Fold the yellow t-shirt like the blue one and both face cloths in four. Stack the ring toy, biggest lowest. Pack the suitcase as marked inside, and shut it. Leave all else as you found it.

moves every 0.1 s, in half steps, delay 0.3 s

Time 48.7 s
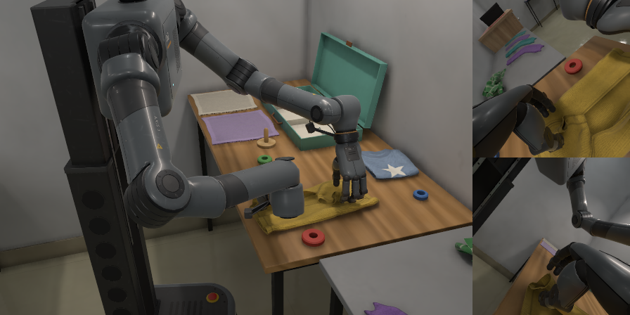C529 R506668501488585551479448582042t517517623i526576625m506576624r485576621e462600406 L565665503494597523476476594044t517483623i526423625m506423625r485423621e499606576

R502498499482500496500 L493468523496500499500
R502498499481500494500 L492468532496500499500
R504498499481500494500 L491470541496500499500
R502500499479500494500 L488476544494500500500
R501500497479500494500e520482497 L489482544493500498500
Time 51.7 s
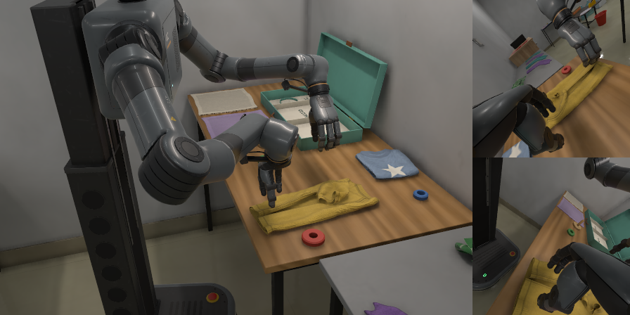C529 R514659489502599487490513599051t517513623i527580625m506581624r484581621e472584400 L555648542501600500476500597044t517483623i526423625m506423625r485423621e477609613

R541484514506530498500 L498500518
R545486514508530497500 L499500517
R546486518508530497500 L500498519
R549490519506532500500 L501498521
R553492520506532500500 L501498521
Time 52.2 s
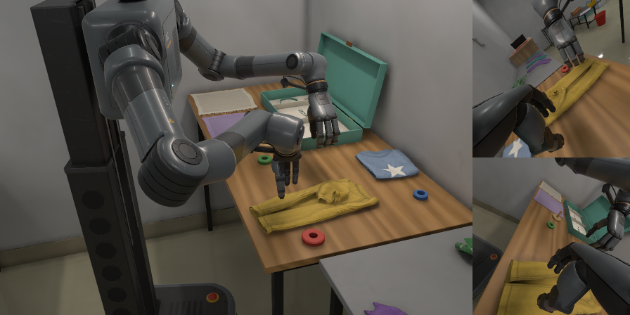C529 R523654492500600492516508598051t517513623i527580625m506581624r484581621e472586401 L555647547501600500476500597044t517483623i526423625m506423625r485423621e476609615

R553494520508532497500 L501500521
R551496521505532496500 L501500521
R549500521504534499500 L500500519
R549500521502534499500 L500498519
R552502522499532498500 L500500519
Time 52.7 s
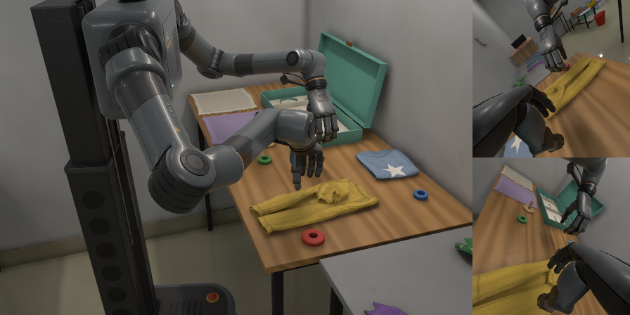C529 R537652498499600499544502590051t517513623i527580625m506581624r484581621e474593406 L555647552501600500476500597044t517483623i526423625m506423625r485423621e474607618

R553504524499532498500 L503500520
R550506523499530498500 L502500518
R550506523499530498500 L501498516
R550506523500528500500 L501500516
R548506524502528499500 L501500516
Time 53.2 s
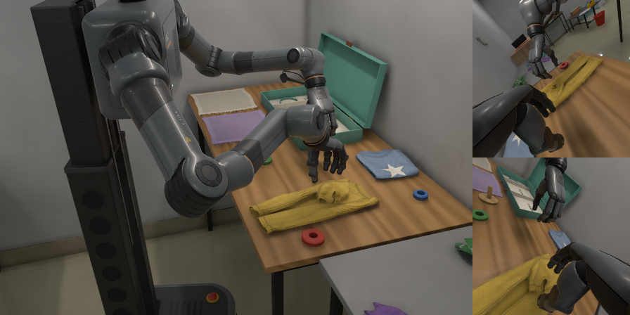C529 R551652504500600500570500572051t517513623i527580625m506581624r484581621e478603416 L555647557501600500476500597044t517483623i526423625m506423625r485423621e473606620

R546508523499526498500 L501500516
R543510521499524498500 L503500514
R542512519500522500500 L503500514
R542516519500520500500e522504541 L504500511
R538524519499516498500e519502538 L504500511
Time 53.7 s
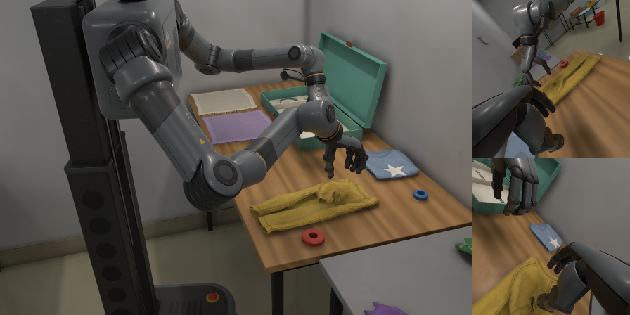C529 R565654510500600500586500550051t517513623i527580625m506581624r484581621e485609429 L556647562501600500476500597044t517483623i526423625m506423625r485423621e472605621

R533528516499514498500 L503500509
R520518510
hold
R499500498
hold
